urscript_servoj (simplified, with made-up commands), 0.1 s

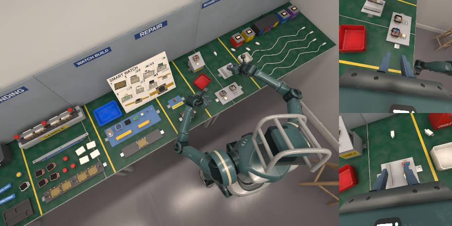R joints 68 40 -67 81 -131 56 34, 678 -228 925, 69 11 -72, 15 -99 -1, 44. L joints 41 23 -27 102 -106 88 -34, 486 50 954, 12 -72 -69, -99 -17 0, 28. Torso joints 365. Base. Camera 72 469 2159, 33 -10 -94, -35 -94 -2
right: servoj([1.1860, 0.7025, -1.1764, 1.4141, -2.2777, 0.9827, 0.5963])
right: rq_move(153)
left: servoj([0.7105, 0.4040, -0.4767, 1.7873, -1.8585, 1.5340, -0.5866])
left: rq_move(191)
set_torso([0.365])
set_base([0.000, 0.000, 0.0000])

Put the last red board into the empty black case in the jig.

right: servoj([1.1872, 0.6624, -1.1693, 1.2494, -2.2307, 0.8969, 0.4859])
